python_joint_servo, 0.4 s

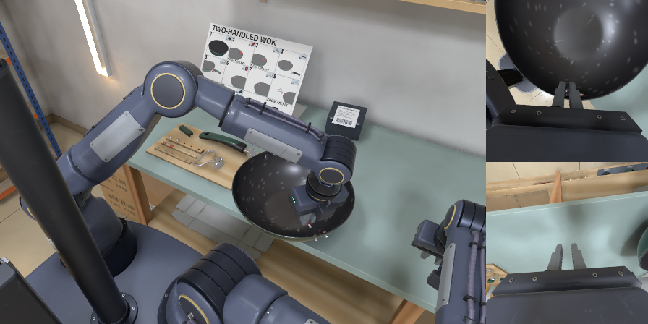R joints 100 59 99 101 -78 71 4, 406 -513 106, 38 2 -92, 2 100 3, 17. L joints -54 68 16 62 -35 78 -55, 352 -246 119, 12 15 -98, 75 -67 -1, 8. Torso joints 528. Base. Camera -153 -374 746, 63 38 -67, 52 -85 0
right.servo_j([1.749, 1.028, 1.732, 1.756, -1.358, 1.238, 0.069])
right.gripper.move(0.017)
left.servo_j([-0.939, 1.179, 0.277, 1.085, -0.603, 1.369, -0.954])
left.gripper.move(0.008)
torso.move(0.528)
base.move(0.000, 0.000, 0.000)

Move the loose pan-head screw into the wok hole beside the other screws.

right.servo_j([1.755, 1.024, 1.730, 1.755, -1.370, 1.229, 0.045])
left.servo_j([-0.963, 1.197, 0.261, 1.095, -0.620, 1.365, -0.927])
left.gripper.move(0.007)
torso.move(0.526)
